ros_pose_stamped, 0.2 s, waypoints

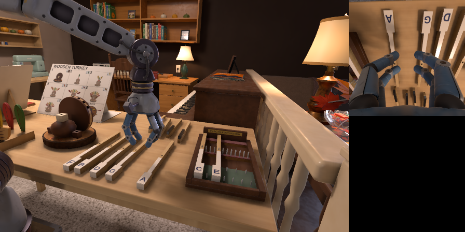R 564 -326 90, 0 0 -100, 0 100 0, 31, tips 18 -23 147, 18 24 147, -18 23 146, -18 -24 146. Camera 77 -564 344, 91 26 -31, 29 -96 3
pose: {position: {x: 0.5641, y: -0.3262, z: 0.0897}, orientation: {x: -0.001, y: -1.000, z: 0.000, w: 0.000}}
gripper: {position: 0.0312}
thumb: {thumb_x: 0.0184, thumb_y: -0.0234, thumb_z: 0.1468}
index: {index_x: 0.0184, index_y: 0.0237, index_z: 0.1467}
middle: {middle_x: -0.0184, middle_y: 0.0233, middle_z: 0.1463}
ring: {ring_x: -0.0184, ring_y: -0.0236, ring_z: 0.1465}

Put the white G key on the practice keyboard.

pose: {position: {x: 0.5559, y: -0.2825, z: 0.0746}, orientation: {x: -0.004, y: -1.000, z: -0.004, w: -0.001}}
thumb: {thumb_x: 0.0184, thumb_y: -0.0235, thumb_z: 0.1468}
index: {index_x: 0.0184, index_y: 0.0240, index_z: 0.1467}
middle: {middle_x: -0.0184, middle_y: 0.0234, middle_z: 0.1462}
ring: {ring_x: -0.0184, ring_y: -0.0231, ring_z: 0.1464}
